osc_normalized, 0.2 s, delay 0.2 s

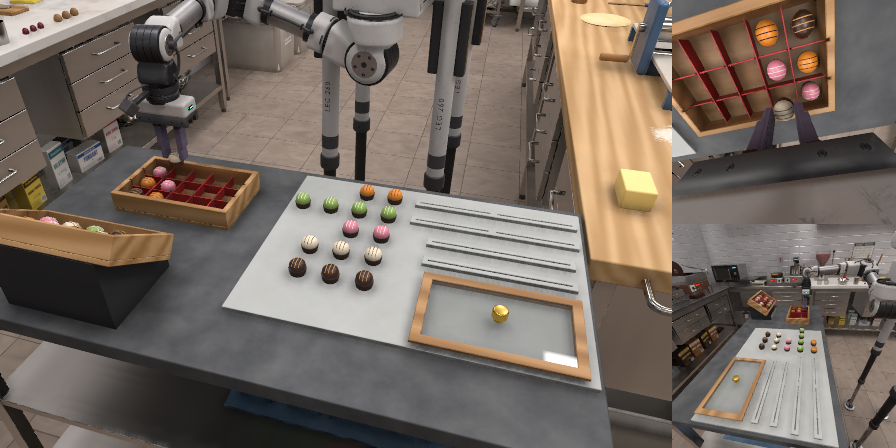R 625 -297 80, -1 0 -100, 9 -100 0, 28. Base. Camera 1403 371 603, -75 -30 -59, -37 93 0

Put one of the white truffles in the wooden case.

[0.000, -0.001, -0.079, 0.000, 0.000, 0.000, 0.55, 0.000, 0.000, 0.000]
